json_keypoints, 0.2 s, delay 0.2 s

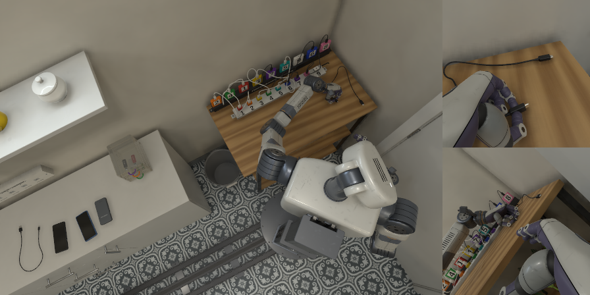R 416 -86 842, -3 100 2, 100 3 1, 96, tips 15 -12 123, 21 106 124, 4 106 125, -13 107 122, -28 104 102. L 640 77 815, -21 -38 -90, -87 49 0, 0, tips 18 -36 105, 19 -55 106, 7 -43 69, -10 -40 61, -21 -40 55. Base. Camera -201 157 2256, 23 25 -94, 42 -90 -13
{"right": {"points": [420.4, -206.1, 839.3, 358.3, -88.2, 841.0, 474.2, -84.2, 842.7], "thumb": [15.0, -12.0, 123.1], "index": [21.1, 105.7, 124.2], "middle": [4.0, 106.3, 125.3], "ring": [-12.5, 106.7, 121.6], "little": [-28.1, 104.4, 102.2]}, "left": {"points": [665.5, 123.2, 922.7, 631.1, 82.1, 814.9, 648.6, 72.4, 814.9], "thumb": [18.3, -35.9, 105.0], "index": [18.9, -55.0, 106.1], "middle": [6.5, -43.5, 69.0], "ring": [-9.5, -40.1, 61.5], "little": [-20.7, -39.7, 55.4]}, "base": [0.0, 0.0, 0.000]}

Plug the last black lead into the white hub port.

{"right": {"points": [420.7, -205.9, 838.9, 358.6, -88.0, 840.6, 474.5, -84.0, 842.3], "ring": [-12.6, 106.7, 121.6]}, "left": {"points": [666.3, 122.9, 941.9, 631.7, 81.8, 834.1, 649.2, 72.1, 834.1], "thumb": [18.3, -42.1, 103.6], "index": [19.6, -50.0, 104.6], "middle": [6.5, -43.5, 64.3], "ring": [-9.4, -41.0, 56.9], "little": [-21.0, -40.5, 52.2]}, "base": [0.1, -0.1, 0.000]}
